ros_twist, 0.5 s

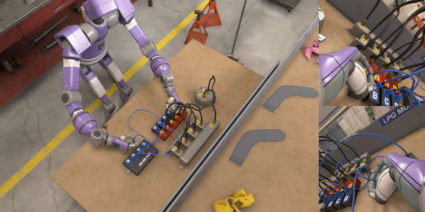R 637 -331 82, 23 88 -41, 97 -25 0, 0, tips 17 38 106, 20 53 108, 7 45 63, -10 43 56. L 677 -62 63, 26 -91 -32, -92 -34 22, 0, tips 16 -39 106, 19 -53 109, 6 -45 63, -11 -43 56. Base. Camera 1277 -829 1639, -37 41 -84, 77 64 -3

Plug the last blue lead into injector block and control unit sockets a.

right_twist: {linear: {x: 0.000, y: -0.003, z: 0.002}, angular: {x: 0.01, y: 0.01, z: -0.04}}
right_gripper: {position: 0.000}
right_thumb: {thumb_x: 0.000, thumb_y: 0.000, thumb_z: 0.000}
right_index: {index_x: 0.000, index_y: 0.000, index_z: 0.000}
right_middle: {middle_x: 0.000, middle_y: 0.000, middle_z: 0.000}
right_ring: {ring_x: 0.000, ring_y: 0.000, ring_z: 0.000}
left_twist: {linear: {x: 0.000, y: 0.006, z: 0.004}, angular: {x: 0.12, y: -0.32, z: 0.00}}
left_gripper: {position: 0.017}
left_thumb: {thumb_x: -0.008, thumb_y: 0.074, thumb_z: 0.031}
left_index: {index_x: -0.014, index_y: -0.074, index_z: 0.030}
left_middle: {middle_x: 0.000, middle_y: 0.003, middle_z: 0.015}
left_ring: {ring_x: 0.001, ring_y: 0.008, ring_z: 0.021}
cmd_vel: {linear: {x: 0.000, y: 0.000}, angular: {z: 0.000}}
